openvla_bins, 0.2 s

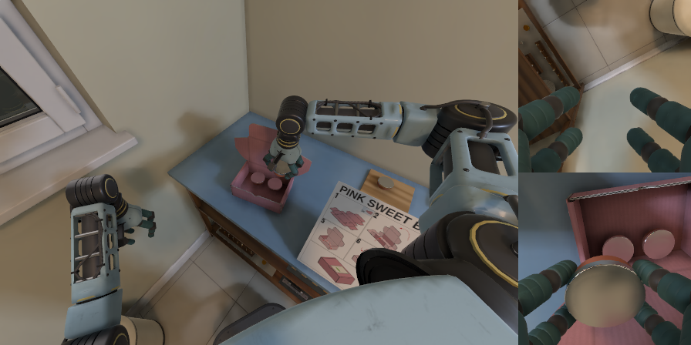R 74 -15 633, 0 51 86, -85 -45 26, 40, tips 18 -28 131, 19 28 131, -19 29 131, -19 -27 131. L -359 181 591, -2 63 77, -91 31 -27, 37, tips 19 27 131, 19 -27 131, -19 -26 131, -19 27 131. Base. Head -26 50. Camera 674, 0 -64 -77

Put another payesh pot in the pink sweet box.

97 134 154 129 121 120 58 128 128 128 128 128 128 128 128 128 128 128 128 128 128 128 128 128 128 85 128 128 128 128 128 128 128 128 128 128 128 128 128 128 128 128 128
